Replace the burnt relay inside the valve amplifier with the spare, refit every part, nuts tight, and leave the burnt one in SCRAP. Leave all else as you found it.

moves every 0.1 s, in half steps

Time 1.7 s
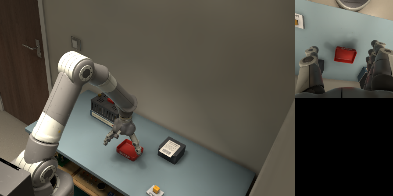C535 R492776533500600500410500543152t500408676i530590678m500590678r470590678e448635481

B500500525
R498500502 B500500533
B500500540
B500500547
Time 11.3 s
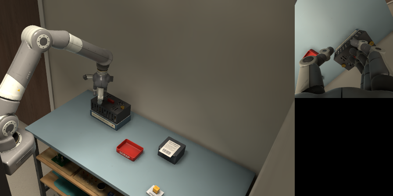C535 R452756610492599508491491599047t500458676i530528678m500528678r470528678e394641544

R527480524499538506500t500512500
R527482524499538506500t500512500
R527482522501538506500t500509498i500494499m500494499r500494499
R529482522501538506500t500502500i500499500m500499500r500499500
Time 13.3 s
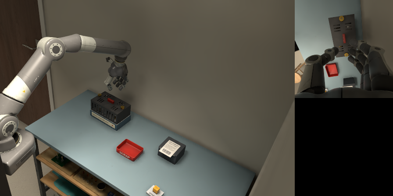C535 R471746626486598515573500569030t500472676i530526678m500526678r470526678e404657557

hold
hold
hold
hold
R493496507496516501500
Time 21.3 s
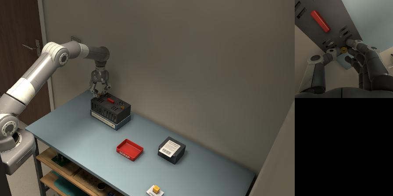C535 R446776646498600500403498478022t500478676i530516676m500523678r470515676e405669565

R500500498500582500500t500494500i500508501m500505500r500508501
R500500498500596500500t500493500i500508501m500503500r500508501
R500500500500604500500t500495500i500507501r500507501
R500500500500606500500t500498500
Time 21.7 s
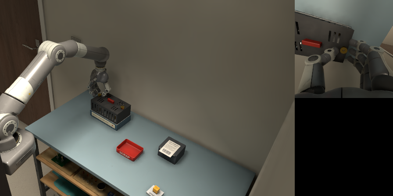C535 R446776646498600501413498549032t500471676i530524677m500526679r470524677e401668566

R500500500500608500500r500503501
R500500500500608500500e468502516
R500500498498608500500
R498500500498608500500i500501500
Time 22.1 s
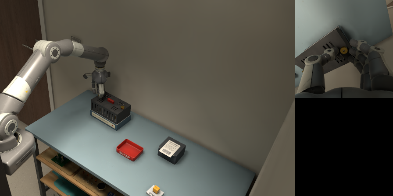C535 R446776645500600501478499598032t500471676i530525678m500526679r470526678e395669569

R500500500500606500500
R500500498500606500500
R500500500500608500500
R498500502500608500500
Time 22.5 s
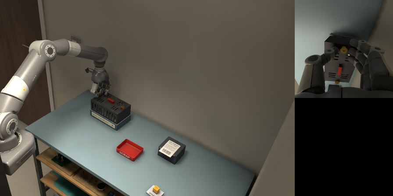C535 R446776646501600501557499582032t500471676i530526678m500526679r470526678e389670573

R500500500500608500500e465514518
R500500498500608498500
R500500500500608498500
R500502500500606500500
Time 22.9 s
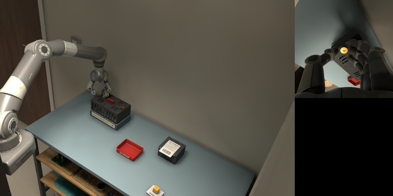C535 R446776645502600500599498514032t500471676i530526678m500526679r470526678e382674577

R502500500500606500500
R500500500500608500500
R500500500500608500500
R500502500500608500500e478532517
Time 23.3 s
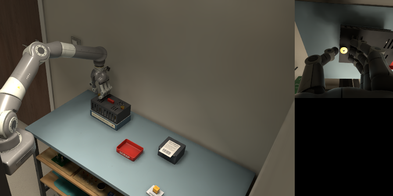C535 R446776645501600499577498436032t500471676i530526678m500526679r470526678e378679580

R500502500500608500500
R498500502500606500500
R500500500500606500500
R502500498500604500500
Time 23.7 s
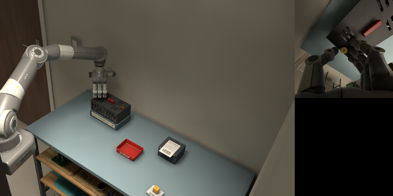C535 R446776645500600498506498400032t500471676i530526678m500526679r470526678e374685583

R502500500500598500500
R500502500500586500500
R500502500500570500500
R500500498500546500500e493520507
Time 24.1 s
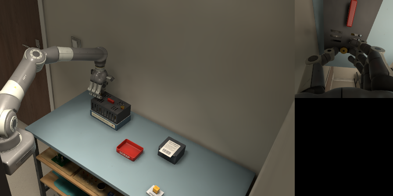C535 R446776646499600499448498415032t500471676i530526678m500526679r470526678e372690585

R500498500500520500500
hold
R500500500
hold
Rt500505500i500496501m500494500r500494500
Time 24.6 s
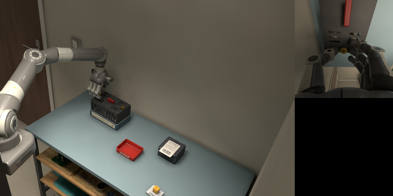C535 R446776646499600499444498417031t500471676i530526678m500526679r470526678e371692585

hold
Rt500505500i500495500m500494500r500494500
Rt500501500i500499500m500498500r500499500
Rt500504499i500497499m500497499r500498499
Rt500507497i500495498m500495498r500496498
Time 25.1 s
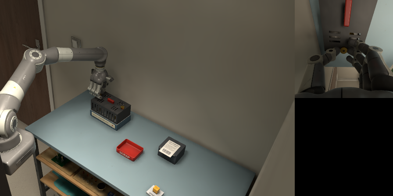C535 R446776646499600499444498417020t500477676i530521678m500520678r470519678e371692585

Rt500510496i500494498m500493497r500494498
Rt500509497m500494498
R500500500500486500500m500494498
R500498498500462500500m500493498
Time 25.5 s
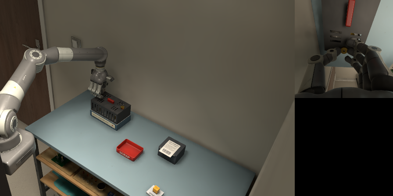C535 R446776646499600499451498413017t500480674i530516676m500520678r470514676e371692585

R500498498500438500500i500499500
R500500498500418500500r500499500
R500500498500404500500i500499500m500492498
R500500498500396500500
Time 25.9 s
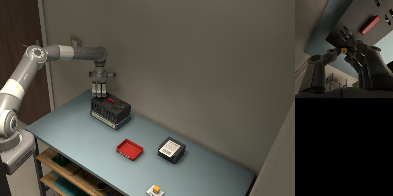C535 R446776646500600498514498401017t500480674i530515676m500520678r470514676e374686583

R500500498500392500500
R500500498500392500500i500499500
R500500498500392500500
R500500498500392500500t500507498e512476487
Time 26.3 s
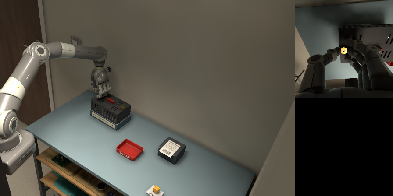C535 R446776646501600499583499444017t500480675i530514676m500520678r470513676e377680580

R500500498500392500500t500506498
R500500498500392500500i500501500
R500500498500392500500t500505499
R500500500500390500500r500501500
